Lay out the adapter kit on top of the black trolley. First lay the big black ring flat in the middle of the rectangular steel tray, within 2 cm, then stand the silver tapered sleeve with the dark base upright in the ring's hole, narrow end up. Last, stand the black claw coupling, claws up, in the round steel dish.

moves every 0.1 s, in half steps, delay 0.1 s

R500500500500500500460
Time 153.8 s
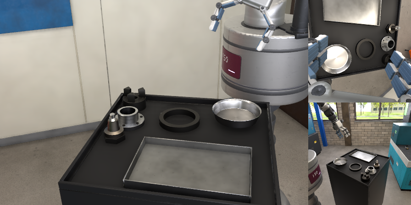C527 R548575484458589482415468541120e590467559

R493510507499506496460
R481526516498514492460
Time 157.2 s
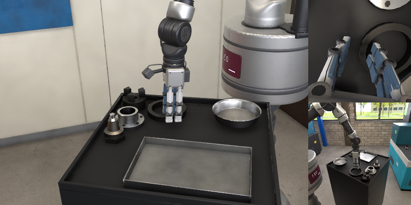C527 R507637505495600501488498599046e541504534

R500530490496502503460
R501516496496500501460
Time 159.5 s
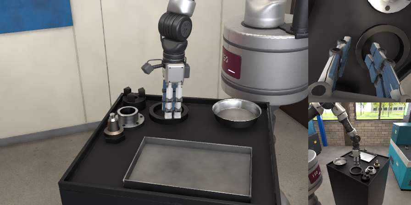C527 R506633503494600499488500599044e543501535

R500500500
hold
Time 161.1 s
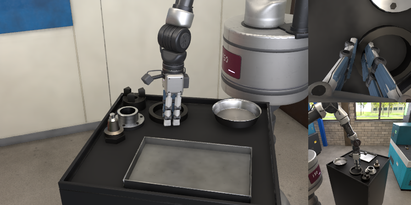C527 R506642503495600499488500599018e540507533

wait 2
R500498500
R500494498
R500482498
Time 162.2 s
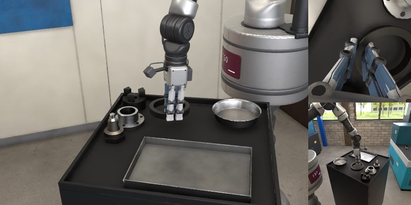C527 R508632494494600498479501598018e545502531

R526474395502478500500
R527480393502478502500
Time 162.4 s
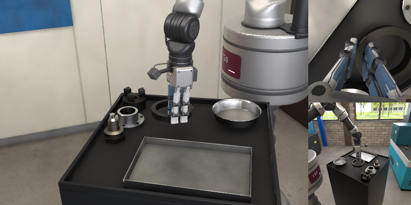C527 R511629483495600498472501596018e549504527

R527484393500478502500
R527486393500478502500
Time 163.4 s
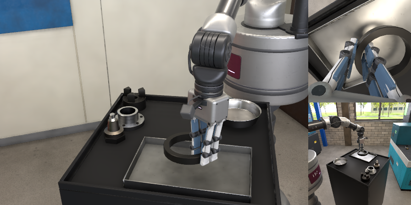C527 R523629433496600497438500578018e559538506

R501500494500496502500
hold
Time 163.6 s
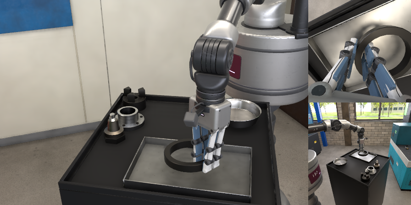C527 R524631431496600496435501576018e559544505

hold
hold
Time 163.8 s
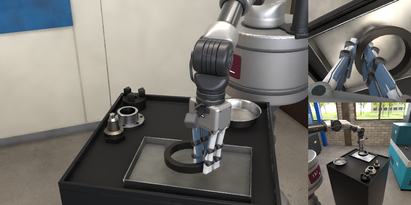C527 R524631430497600495434501576018e559544505

R500494500503500504500
R500498502
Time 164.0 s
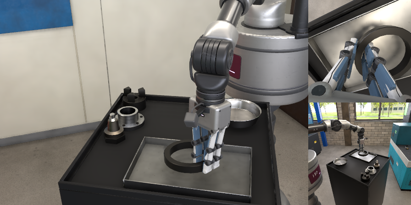C527 R524631430496600495434501576018e559543505

R503512504
R505528505
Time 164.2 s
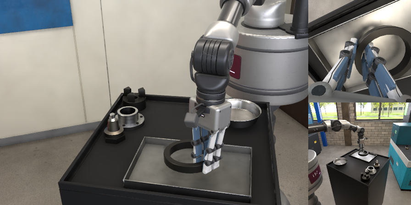C527 R524631430496600496434501576018e559544505

R505536505
R503532504504502501500
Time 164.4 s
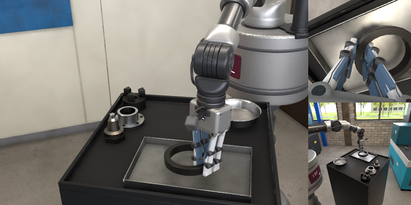C527 R524634431496600495434501575018e559545505

R500522502
R500514502503500504500
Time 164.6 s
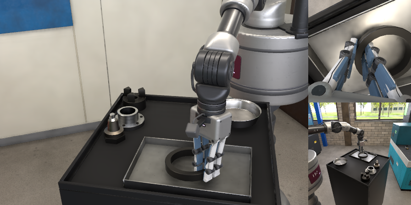C527 R524638431496600496435500576018e559549505

hold
R502506502498500500516
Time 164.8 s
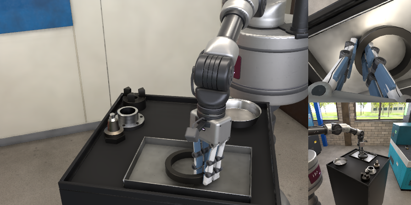C527 R524640431496600497435499576018e559552505

R500504502498500498500
hold
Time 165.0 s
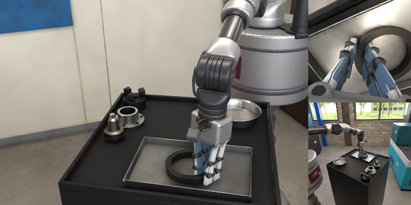C527 R525640431495600497435499576020e560551505

hold
R500502500
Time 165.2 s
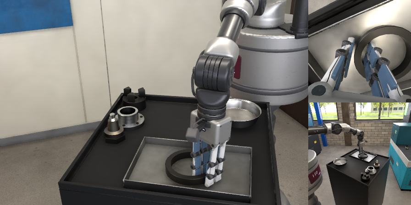C527 R525641431496600496435500576033e559551505

hold
hold
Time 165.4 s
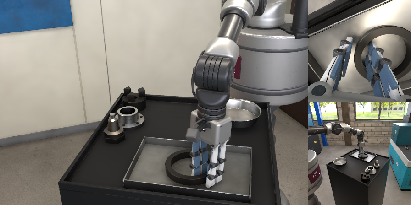C527 R525641431496600496435500576034e559551505

hold
hold
R498474502498502502500
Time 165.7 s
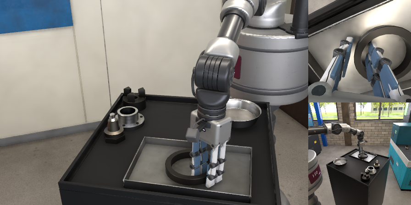C527 R525641431496600496435500576034e559551505

R493450507495502505500
R480438520490504512500
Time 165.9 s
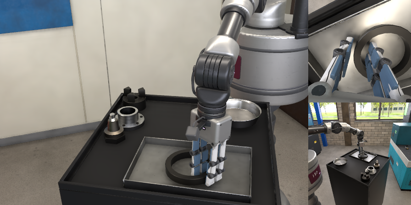C527 R524638431495600496435500576034e559549505

R465448542487508517500
R454454554485510519520
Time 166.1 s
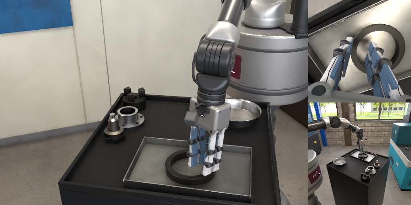C527 R522632434490599492436500577034e559537506

R444456566484510522500
R434460576483510526500
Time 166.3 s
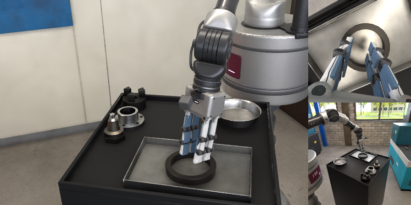C527 R517627439483598487439500579036e559524509

R429462582481510528500
R432468579483510526500
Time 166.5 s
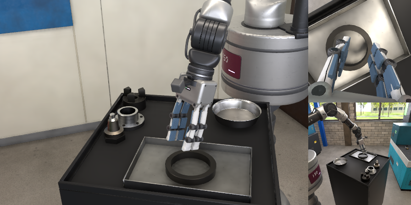C527 R510623447473594481442500582051e558513515

R442474567488510521500
R452480555489508518500
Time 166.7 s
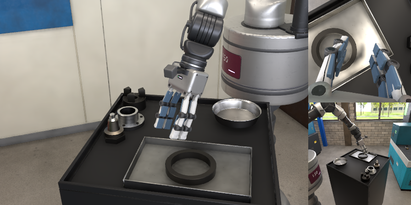C527 R503620455464590476445500583054e557506520

R456484547491508516500
R458486545491506516500
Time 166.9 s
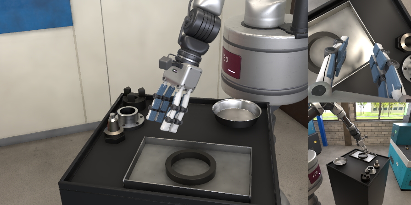C527 R499618460458587474447500585054e556502523

R456486544493506516500
R460488543493506516500
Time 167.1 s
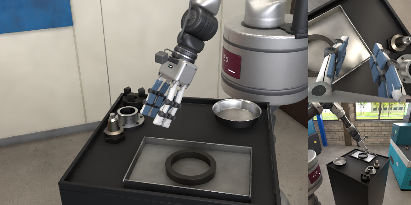C527 R494616465453584472449500586054e555500526

R458486543491508518500
R451486549490508520500
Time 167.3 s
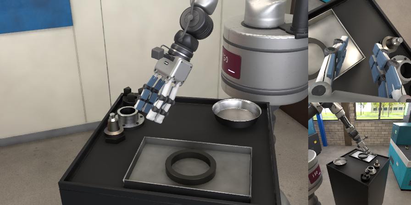C527 R491615468450582471450500587054e553499528

R442484555486510523500
R436486556485510525500
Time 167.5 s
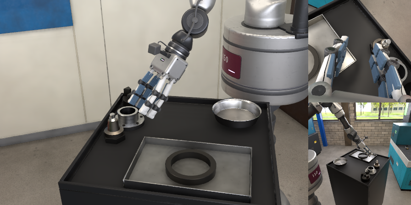C527 R485614475442576470453499588054e552498530

R434492556485510529500
R440498547487510529500
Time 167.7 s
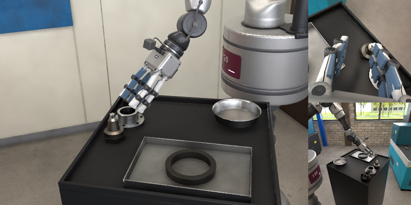C527 R480612479436570468456500590054e549498532

R453508530489510525500
R470508512491506518500
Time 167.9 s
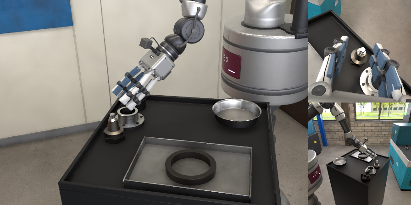C527 R472612485427560467459500591054e546500533

R487508505
R496500501499502504500
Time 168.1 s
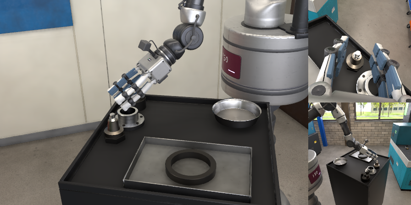C527 R470613486423555467461500592054e544503532

hold
hold
